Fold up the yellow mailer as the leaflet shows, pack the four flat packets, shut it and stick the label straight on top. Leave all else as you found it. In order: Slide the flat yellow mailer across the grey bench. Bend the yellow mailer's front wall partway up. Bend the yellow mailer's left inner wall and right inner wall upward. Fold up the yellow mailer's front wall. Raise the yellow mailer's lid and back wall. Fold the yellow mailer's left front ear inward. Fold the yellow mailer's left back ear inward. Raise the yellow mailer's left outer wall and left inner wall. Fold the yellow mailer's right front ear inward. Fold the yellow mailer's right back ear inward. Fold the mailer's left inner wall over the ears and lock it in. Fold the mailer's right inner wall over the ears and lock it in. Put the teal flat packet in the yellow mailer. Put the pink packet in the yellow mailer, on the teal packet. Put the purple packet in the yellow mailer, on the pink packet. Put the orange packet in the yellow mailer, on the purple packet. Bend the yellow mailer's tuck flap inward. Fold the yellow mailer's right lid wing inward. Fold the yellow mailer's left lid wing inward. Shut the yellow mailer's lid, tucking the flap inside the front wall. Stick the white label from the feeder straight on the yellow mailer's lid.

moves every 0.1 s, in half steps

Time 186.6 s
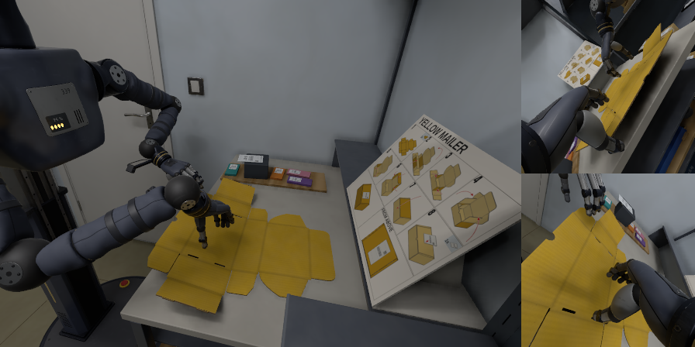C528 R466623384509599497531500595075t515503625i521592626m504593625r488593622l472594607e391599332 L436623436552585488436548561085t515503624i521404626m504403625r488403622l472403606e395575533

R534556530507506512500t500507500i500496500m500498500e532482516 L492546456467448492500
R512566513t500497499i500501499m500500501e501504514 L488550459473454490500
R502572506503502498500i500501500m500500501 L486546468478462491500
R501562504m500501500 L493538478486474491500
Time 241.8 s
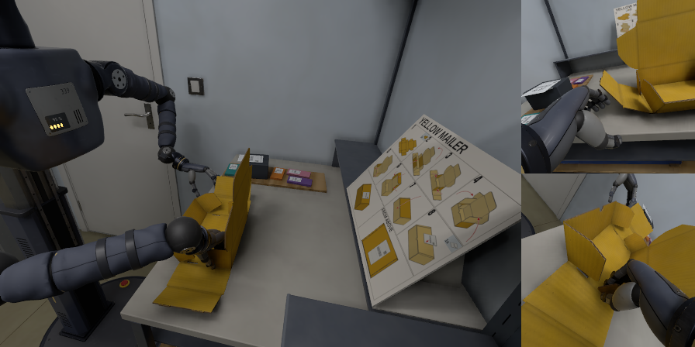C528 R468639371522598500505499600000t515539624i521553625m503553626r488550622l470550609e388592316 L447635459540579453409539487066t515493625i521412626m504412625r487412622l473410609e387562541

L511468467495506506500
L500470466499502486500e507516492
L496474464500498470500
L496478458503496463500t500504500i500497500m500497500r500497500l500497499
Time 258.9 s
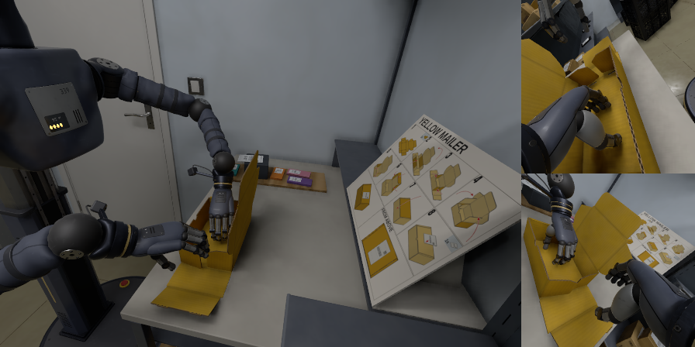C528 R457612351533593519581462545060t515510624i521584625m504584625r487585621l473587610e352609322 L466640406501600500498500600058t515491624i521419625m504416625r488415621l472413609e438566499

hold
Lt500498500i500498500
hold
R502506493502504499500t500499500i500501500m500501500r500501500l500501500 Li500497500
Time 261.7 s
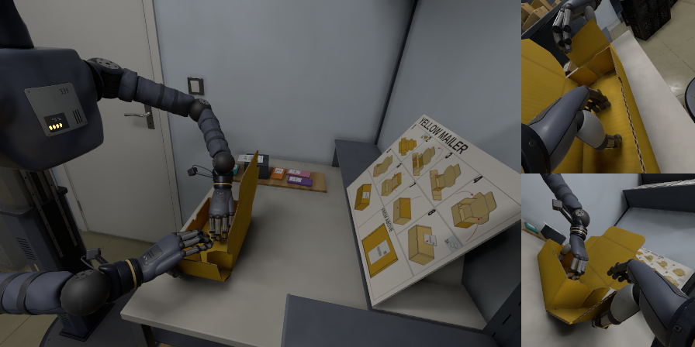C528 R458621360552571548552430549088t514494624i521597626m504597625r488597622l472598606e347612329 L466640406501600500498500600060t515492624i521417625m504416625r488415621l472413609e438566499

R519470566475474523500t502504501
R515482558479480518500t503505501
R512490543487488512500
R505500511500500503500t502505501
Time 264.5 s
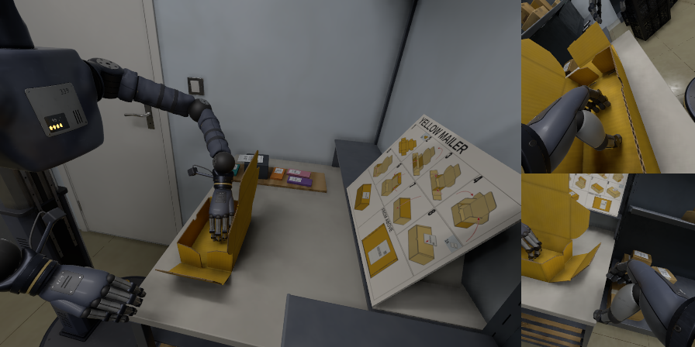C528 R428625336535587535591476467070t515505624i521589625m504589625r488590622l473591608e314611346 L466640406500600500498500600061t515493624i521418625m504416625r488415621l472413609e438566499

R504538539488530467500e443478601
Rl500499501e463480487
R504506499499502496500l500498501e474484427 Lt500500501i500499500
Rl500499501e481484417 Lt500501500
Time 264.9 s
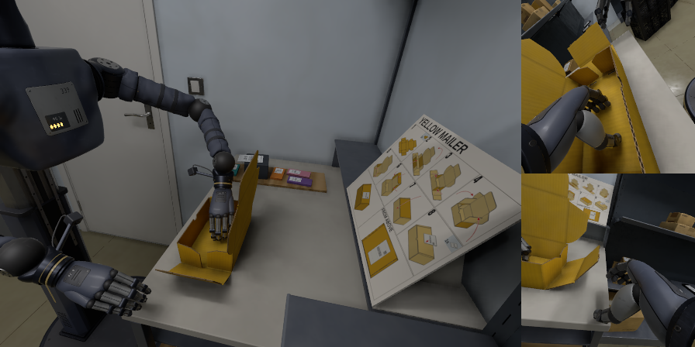C528 R429629341552582524582461457069t515505624i521588625m504589625r488589622l472591609e305607351 L466640406501600499498501600059t515490624i521417625m504416625r488415621l472413609e438566498

R502502499500500500500l500501500e487484418
Re494482420
Re499480424 Lm500499501
Re503476426 Lt500498501i501500501
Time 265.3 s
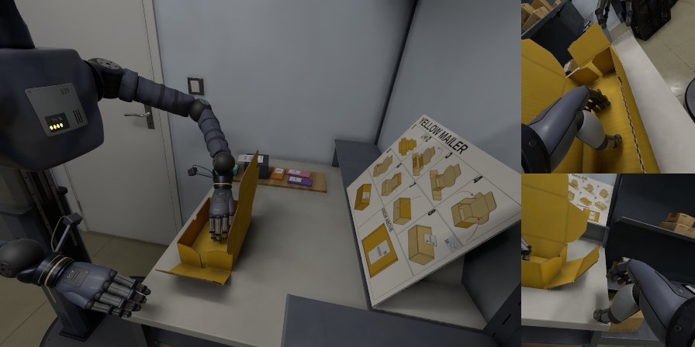C528 R429629341552582524581460457069t515505624i521588625m504589625r488589622l472591609e304603334 L466640406501600499498501600061t515492624i521416625m504415625r488415621l472413609e438566499

Re508474427 Lt500498501
Re511474427
Re517472428 Lt500497501m499500501
Re521468427
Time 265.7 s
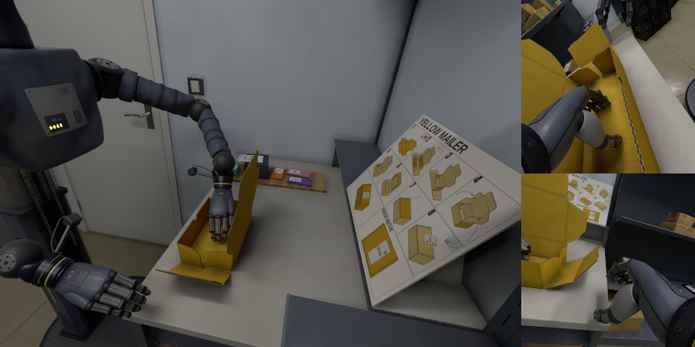C528 R429629341552582524581460457069t515505624i521588625m504589625r488589622l472591609e306597319 L466640406501600499498501600061t515492624i521416626m504416625r488415621l472413609e437566499

Re527466428 Lt500497501i500499500
Re531464428
Re538460427 Lt500496500
Re545456430
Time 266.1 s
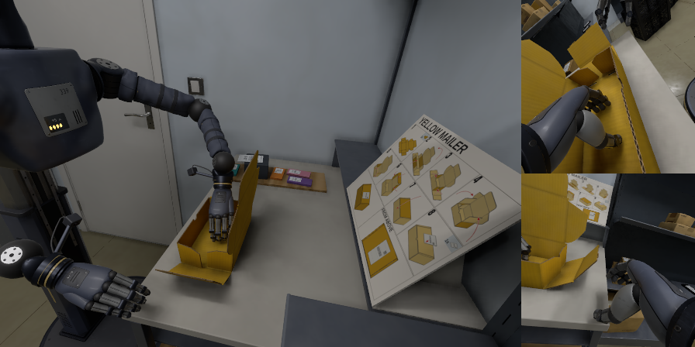C528 R428629341553582524581460457069t515505624i521588625m504589625r488589622l472591609e313589303 L466640406501600499498501600061t515492625i521415626m504416626r488415621l472413609e438566499

R504502502t500501500i500499500m500499500r500499500l500499500e548456437 Lm500499500
R508516511495510489500t500504500i500497500e518510501 Lt500495500
R512534526485524473500t500501500i500499500e479580593
R512544541481532464500m500499500e465606648
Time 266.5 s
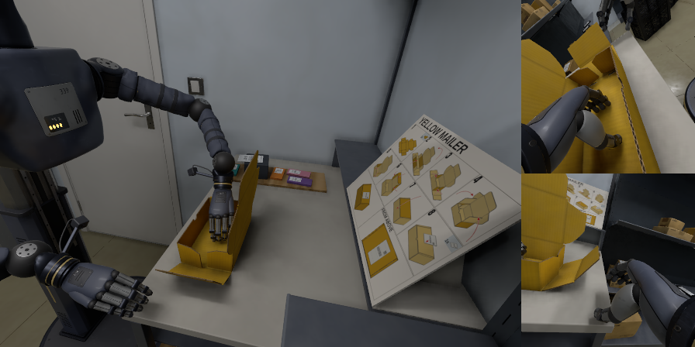C528 R430632342559579519576454454065t515507624i521586625m504588625r488589622l473590609e316592304 L466640406501600499498501600061t515492625i521415626m504416625r488415621l472413609e437566499

R513538545483528470500i500501500
R516522545491516482500 Lt500495500i500501500
R520512537503502498500t498492500
R525490524519488516500t498487500 Lm500501500
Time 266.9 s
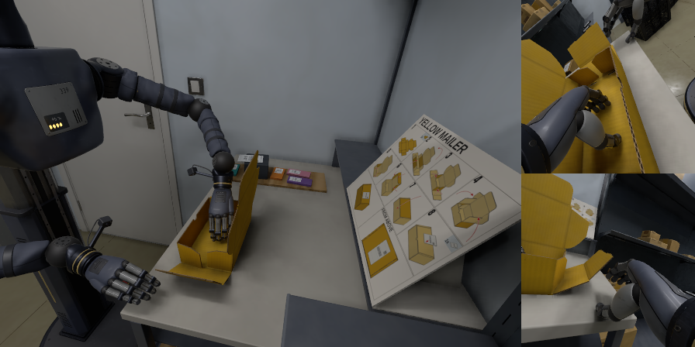C528 R433636351574568502558438447056t516516624i521587625m504588625r488589622l473590609e314604324 L466640406501600499498501600061t515491624i521415626m504415625r488415621l472413609e438566499

R524474522519484516500t498485500 Lm500501500
R519472529498492491500t499489499
R516476535480504473500t500499500 Lt501494500i500500499
R514480539475508469500t501503500 Lm500501500
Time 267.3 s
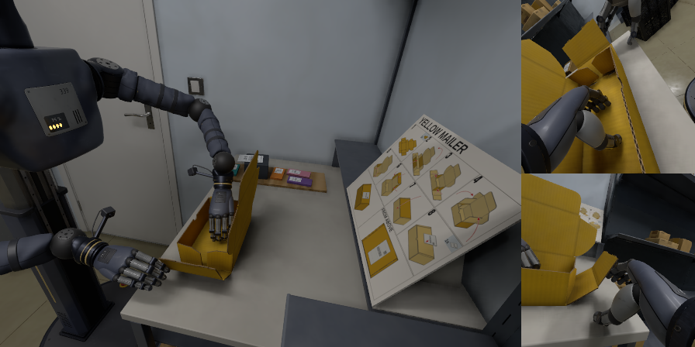C528 R437631357575565507559437450071t514502624i521587625m504588625r488589622l473590609e316606328 L466640406501600499498501600061t515492624i521416625m504415625r488415621l472413609e437566499

R518480541480508473500t501504500
R518482541485508479500
R518484541489508485500t500502500i500499500r500496500l500497501
R520486537490512490500t500508500i500495500m500497500
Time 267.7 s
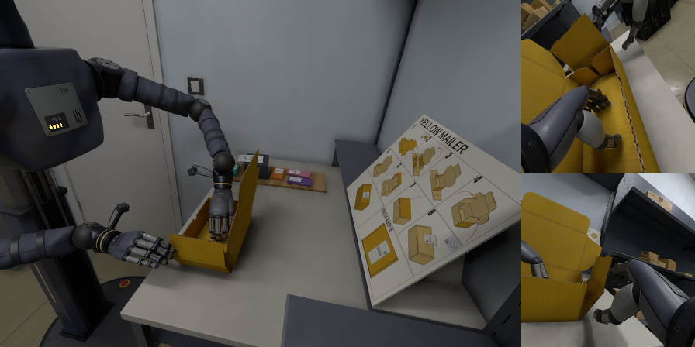C528 R440626366585552494544422455067t515506624i521587625m504588625r488588622l473589609e320611338 L466640406501600499498501600061t515492624i521416625m504415625r488415621l472413609e438566499

R519490533491514492500t500516500i500491500m500495500r500493500l500493500
R520490530494514495500t501526497i500486499m500491499e528514539 Li500500501
R521492525t501521497i500488499m500492499r500494500l500495500e528510521 Lt500494501
R518496524502494503500t500492500i501501500m500498500r500499500l499500500e515506504
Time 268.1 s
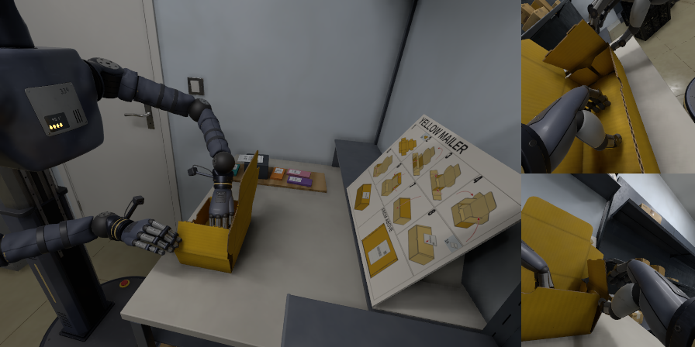C528 R443623372587547484537418455038t515526623i520577625m504580625r488581622l473582609e326614347 L466640406501600499498501600061t515491624i521416625m504415625r488415621l472413609e438566499

R517500520508478511500t501481502i501508501m500503501r500502500l500503500e501498482 Lt500493501
R516502518514460522500t504477503i501510501l500503500e491492454
R514502519516454528500t509478502e495488442 Li500499500m500499500
R514498512508462524500t502497500
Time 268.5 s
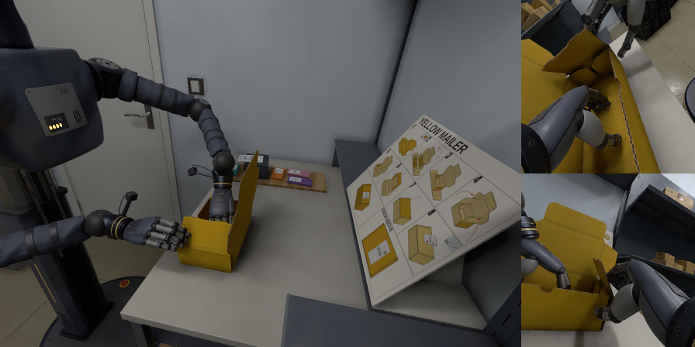C528 R446623377580559508557428460061t515507625i521585626m504582625r488582622l472585609e326613339 L466640406501600500498500600060t515491625i521416626m504416625r488415621l472413609e438566499

R515500511500474520500t500505500m500499500r500496500l500495500
R516504508492486516500t500512500i500497500m500498500 Lt500494499
R518508507487492517500i500496500
R518508504488488524500t500507500i500496500m500498500r500498500l500498500
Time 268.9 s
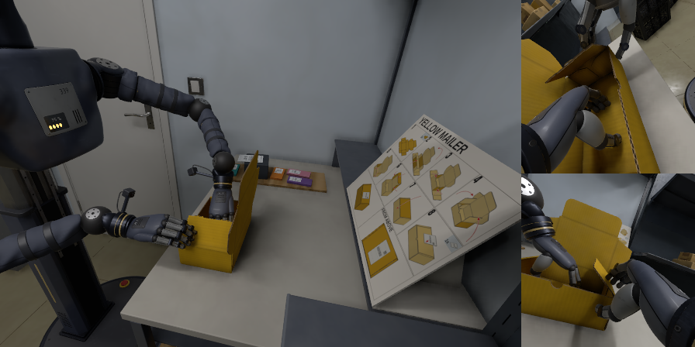C528 R448623379571568516569434471053t516514625i521583626m504581625r488579622l473580609e331612332 L466640406501600500498500600060t515491624i521416626m504416625r488415621l472413609e437566499

R516508501490484530500t500505499i500495499m500496499r500496500l500497500
R513508498489480533500t499505499m500495499r500496500l500496500
R510510497493482528500i500497500m500496500 Li500501499
R506510498496490515500l500499500
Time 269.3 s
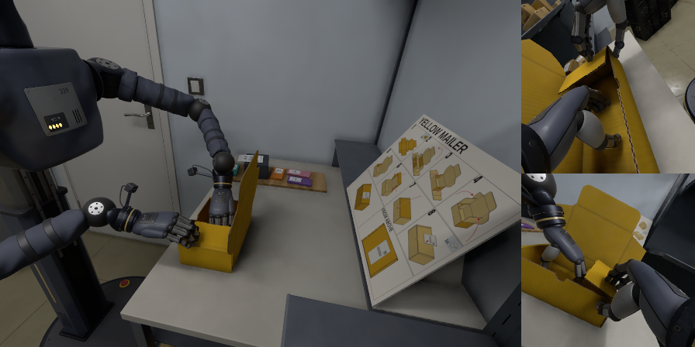C528 R449624379553583517585449486044t516519624i521578625m504578624r488575622l473576609e343609321 L466640406501600499498501600060t515491624i521415625m504415625r488415621l472413609e437566499

Lt501493501
Rt499504500i500498500m500496501r500497500l500498500 Li500500501
R506512501501500504500t500504500i500498500
Rt500505500i500498500m500495501l500498500 Lm501501501
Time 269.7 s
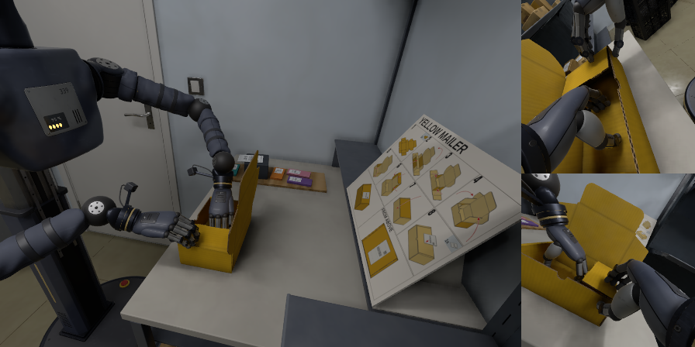C528 R449624379551584517586450488042t516520624i521576625m504578625r488574622l473575609e344609320 L466640406501600500498500600060t515490624i521416625m504415625r488415621l472413609e438566499

Ri500498500m500494500r500497500l500498500
Rt500506499i500498500r500496500l500498500 Lt501494500
R506512498i500498500m501494499l500498500 Li500499500
Rt500504500
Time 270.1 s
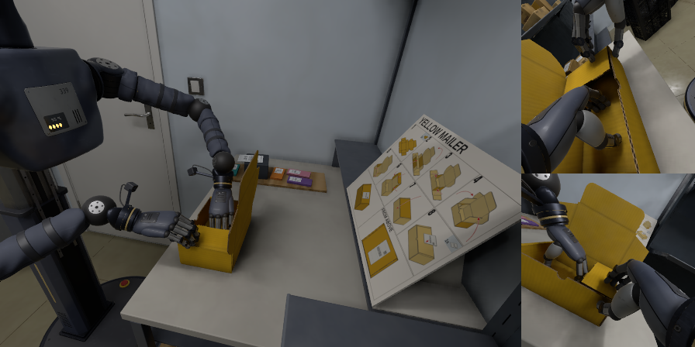C528 R449624379551584517586450488040t516521624i521574625m504577625r488573622l473572609e344609320 L466640406501600499498501600060t515491624i521416626m504416626r488415621l472413609e437566499

Rt499503500i500501500
Rt499502500m500495500
Rt499502499i500502500
Rt499501500m500496500 L500518503
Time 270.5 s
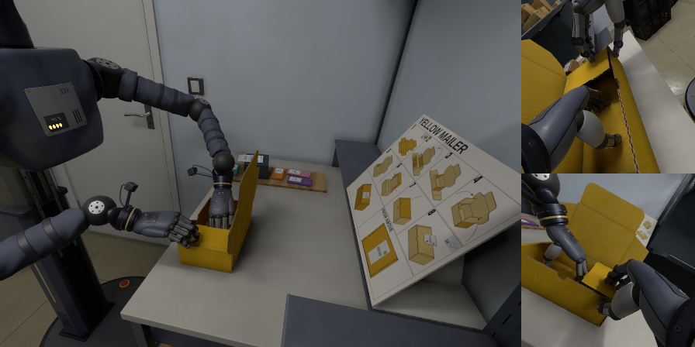C528 R449624379551584517586450488041t516520625i521574625m504576625r488573622l473572609e345609320 L466640406501600499498501600060t515491624i521416626m504416626r488415621l472413609e437566499

Ri500501500 L500490503m499500500
Rt499501500 L500456503
L502422499t500501500e509458518
L502410499500502500500i500502500m500502500r500502500l500501500
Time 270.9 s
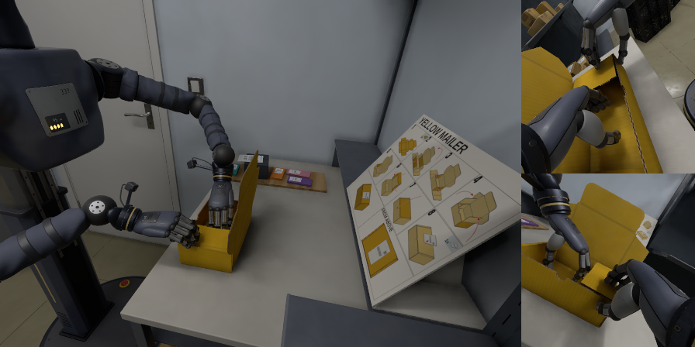C528 R450624379551584517586450488042t515519625i521575625m504575625r488572622l473572609e345609320 L466631407500600499498501600055t516486625i521415626m503416626r488415621l472413609e438561501

Rt500501500 L506420498500504497500
Ri500501500 L512438496501508494500t500498500i500502500m501503500r500503500l500502500
L521454492501514487500t500498500m500501500r500504500l500505500
L527464485501518482500t500490499i500505499m500503499
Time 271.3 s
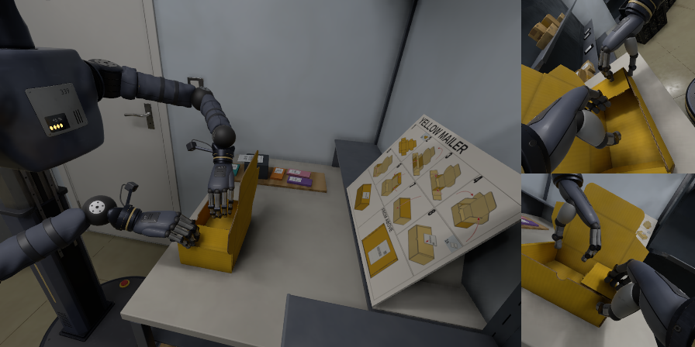C528 R450624379551584517586450488043t516518625i521576625m504575625r488572622l473572609e345609320 L468616406506600499504501600053t515486625i521417626m504418626r488419622l473416610e440555502

L524474475501516482500t499500500i500501500m500501500
L516486461498514484500i500502500m500501500r500499500l500499500
L505492429498512484500t500504500r500499500l500499500
L495496402498508487500t500503500i500499500m500499500r500498500l500498500e527500425
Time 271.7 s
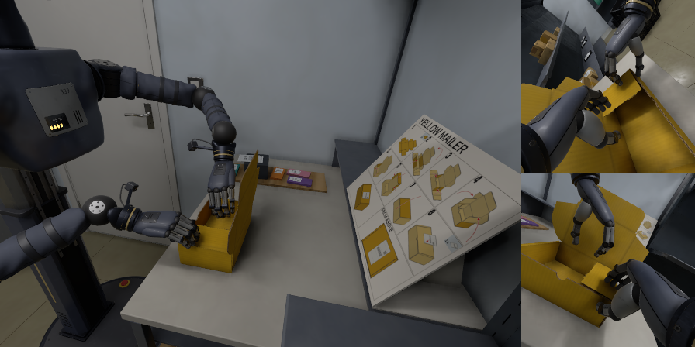C528 R450624379551584517586450488043t516518625i521576625m504575625r488572622l473572609e345609320 L472612396519598497515500599050t515485624i521420625m504420625r488420621l473418610e443554495

L488500399497508490500e525498419
L488506417498508494500t500503500i500497500m500497500r500497500l500497500
L489522438500506497500t500503500
R503514500 L491542454499506498500t500502500m500499500
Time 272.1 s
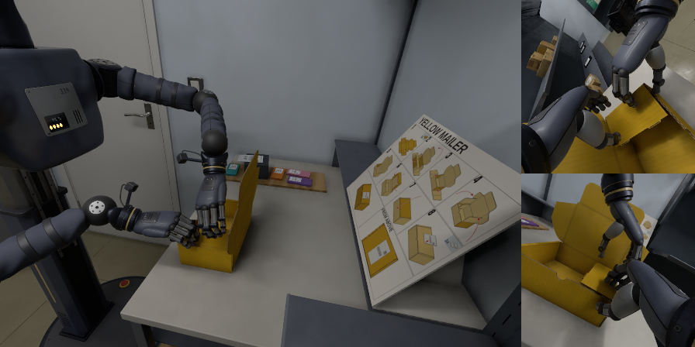C528 R449624379551584517586450488043t516518625i521576625m504575625r488572622l473572609e345609320 L469613378524597496521499598056t515488624i521418625m504417625r488417622l473415610e447555479

L493554470499506498500
L497560485500506500500t500499500i500501500m500501500r500501500l500501500
L501558494
L502554499498504501500
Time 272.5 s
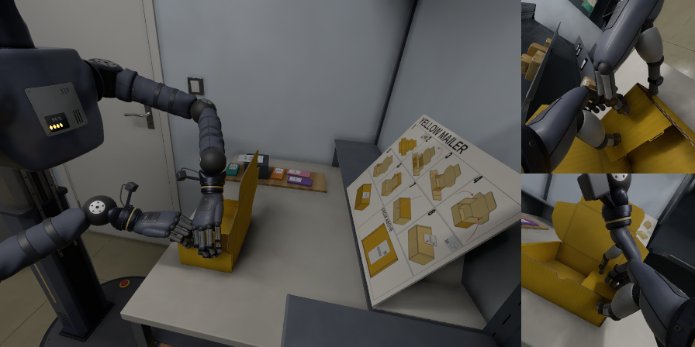C528 R449624379551584517586450488042t516518625i521576625m504573625r488572622l473572609e345609320 L468625373524597495525499597056t514489624i521418625m504418625r488417622l473415610e446562474

L500534500t501499500
L500516500
hold
Lt502500500
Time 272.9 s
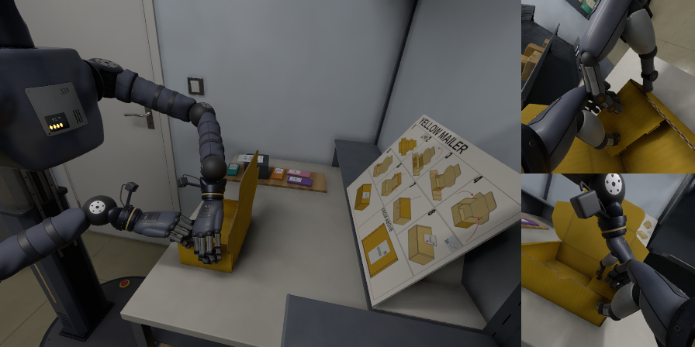C528 R449624379551585517586451488041t516518625i521576625m504572625r488573622l473572609e345609320 L468629373523597494526500597055t514488624i521418625m504418625r488417622l473415610e445564473

Li500502500m500502500r500502500l500502500
R499506498498502504500 L502512499t502495500r500506500l500506500
R492502496494504505500 L502520499500502500500t502492500i500504500
R491496494492506506500t499500500i500499500m500504500r500503499l500507500 L500526497
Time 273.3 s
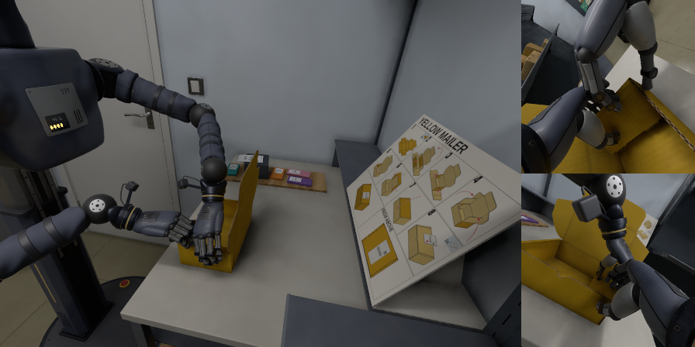C528 R449624379550586514587451489040t516519625i521576625m504572625r488573622l473572609e345609320 L468631373523597494526500596049t514484624i521421625m504420625r488422622l473421610e445565473

R489490495491508504500t499499500m500505500 L498526497500502500500t501494500i500504500m500503500r500504500l500503500
R492488499m500503500l500505500e508502504 L498526497500504500500t501495500i500504500m500504500r500504500l500504500
R497494500498502501500 L499516498t501495499r500504500l500504500e499504496
L499506498t501494499i500503499m500504499r500503500l500504500e502496499
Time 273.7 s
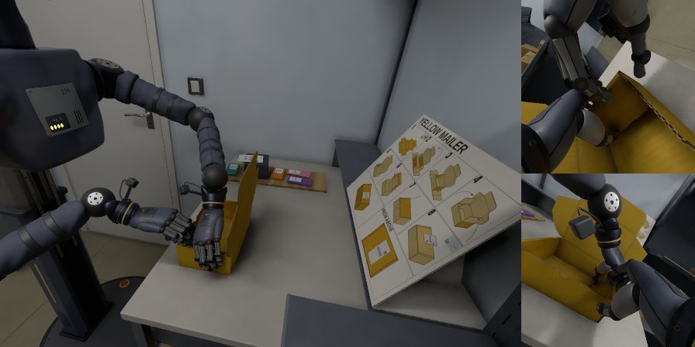C528 R447622378548587508587453488043t515518625i521575625m504576625r488576621l473578609e346609321 L467635373523597493529500596040t515479624i521424626m504423625r488427622l473425610e444567471

Li500504499r500503500
Lt500494499i500505499m500503499l500502500
Lt500493499i500505500m500502500
Rr499500501 Lt501492499i500506500m500502500
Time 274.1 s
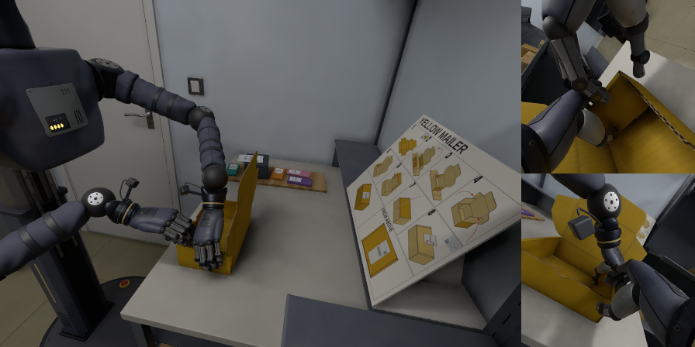C528 R447622378548587508587453488043t515518625i521575625m504576625r488576621l473578609e346609321 L467636372523597493529500596036t515477623i521426625m504426624r488429622l473427610e444567471

R498498501 L503504500t501491499i500506499m500502500r500502500l500502500
R496498501 L504508499t501490499i500508499m500503500
R497500502498500501500 L503510498t501490498i500508499m500504500l500503500
L502508496500502500500t500490498i500509499m500504500r500502499
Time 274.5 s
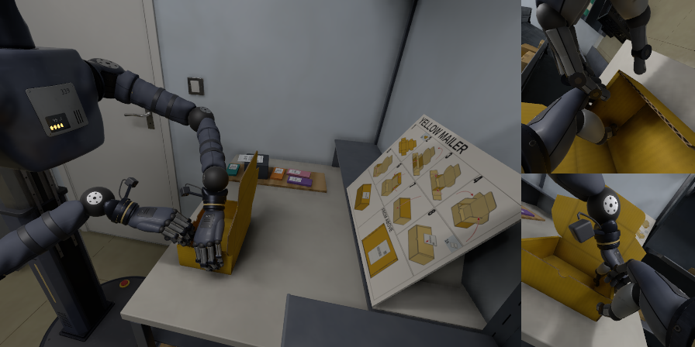C528 R446622378548587508588453488043t515518625i521575625m504576625r487576622l473578609e346609321 L468637372523597493529500596026t516471623i521430625m504430625r488431622l473430610e444567470

R502502499 L501506494t500490497i500510498m500504499l500503500
Rr501500499 L501506494500502500500t500489497i499510498m500504499r500502500l500503500
R500504497 L500506493t501487496i499510497m500504499
R502504496 L500506490500502500500t501485496i499510498r500501500
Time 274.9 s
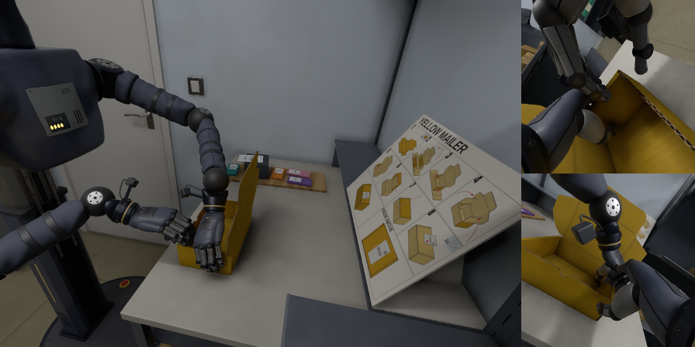C528 R446622378548588507588453488043t515518625i521575625m504576625r488576621l473578609e346609321 L468637371523597493530500595023t515470623i521432625m504433624r488433621l473433610e444568469

R502504496 Lt501484495i500511497r500502500l499501500
R503502498 L499506496t501483495m500503499
R502502499 L500508500t501482494i500511497m500504499r500502500l500501500
L502508503t502481494i500512497r500502500
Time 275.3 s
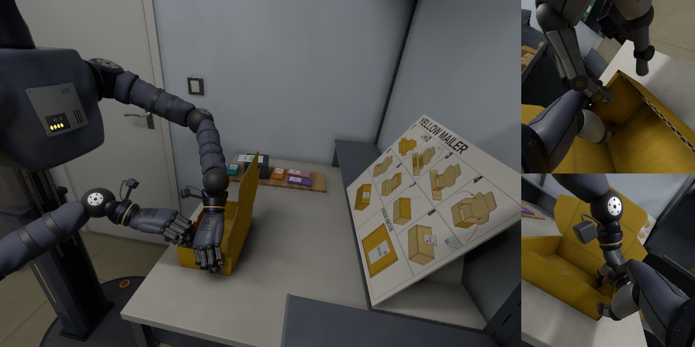C528 R447623378548588507588453488043t515518625i521575625m504576625r488576621l473578609e345609321 L468637370523597492530500595021t515470623i521433625m504434624r488434621l472434610e444568468

L502508506t502480494r500503499
L503508508t502479493i500514496m501505498
L503508508
Lt502479492i499516495m500506498
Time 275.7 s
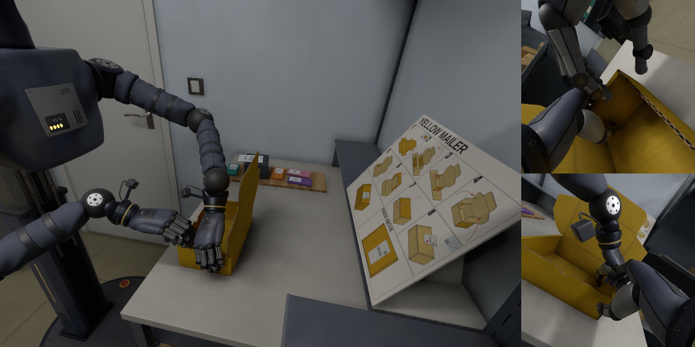C528 R447623377548588507588453488043t515518625i521575625m504576625r488576621l473578609e345609321 L468637371523597492531501595021t515468623i521432625m504433624r488434621l473434610e444568469

L502508506t502478492m500507498
Lt502477491i499517495r500504499
hold
Lt502476491i500518495
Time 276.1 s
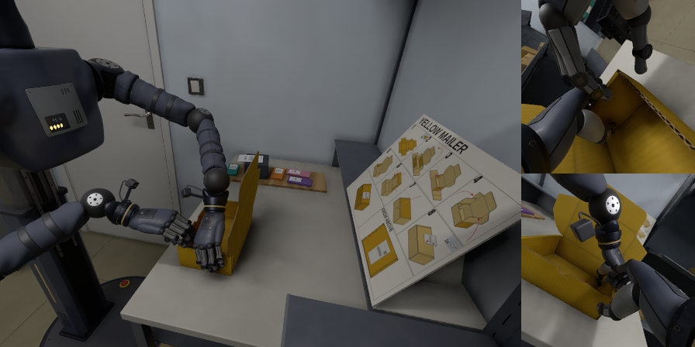C528 R447623377548588507588453488043t515518625i521575625m504576625r488576621l473578609e345609321 L468637371523597492531501595020t515468623i521432625m504433624r487435621l473434610e444568469

R501500502
R500498503
hold
hold
